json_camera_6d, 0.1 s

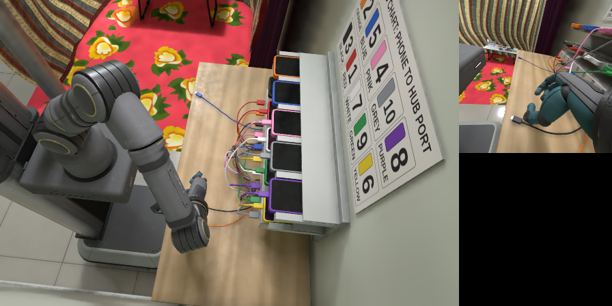R -115 93 777, -45 9 89, 54 -77 35, 12, tips 14 22 90, 14 56 91, 6 37 63. Base. Camera 832, 4 -46 -89
{"arm": {"position": [-0.115, 0.093, 0.777], "rotation": [-0.716, -0.633, -0.293, 0.536, -0.768, 0.350], "gripper": 0.012, "thumb": [0.014, 0.022, 0.090], "index": [0.014, 0.056, 0.091], "middle": [0.006, 0.037, 0.063]}, "base": [0.000, 0.000, 0.000]}

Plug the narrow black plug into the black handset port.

{"arm": {"position": [-0.121, 0.125, 0.824], "rotation": [-0.729, -0.630, -0.268, 0.512, -0.761, 0.398], "gripper": 0.011, "thumb": [0.014, 0.022, 0.090], "index": [0.014, 0.057, 0.091], "middle": [0.006, 0.037, 0.063]}, "base": [0.000, 0.000, 0.000]}
